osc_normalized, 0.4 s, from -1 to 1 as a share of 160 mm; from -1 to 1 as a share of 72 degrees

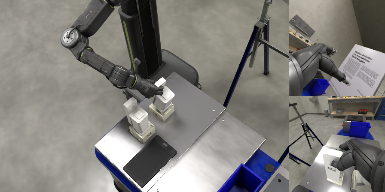R 407 -373 990, -10 65 -75, 99 -2 -15, 18, tips 15 23 104, 19 53 105, 5 55 105, -8 36 47, -18 35 43. L 549 50 1272, -7 -99 10, -92 3 -38, 81, tips 13 10 103, 18 -89 104, 3 -89 105, -11 -90 102, -24 -88 86. Camera 1028 -901 2224, -43 31 -85, 71 69 -11

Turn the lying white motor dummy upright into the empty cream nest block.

[-0.028, 0.005, 0.005, -0.001, -0.034, 0.010, 0.92, -0.009, 0.000, 0.000, 0.000, 0.000, 0.000, 0.000, 0.007, 0.006, 0.000, 0.000, 0.000, 0.000, 0.000, 0.000, 0.004, -0.002, -0.002, 0.000, 0.000, 0.000, -1.00, 0.000, 0.000, 0.000, 0.000, 0.000, 0.000, 0.000, 0.000, 0.000, 0.000, 0.000, 0.000, 0.000, 0.000, 0.000]
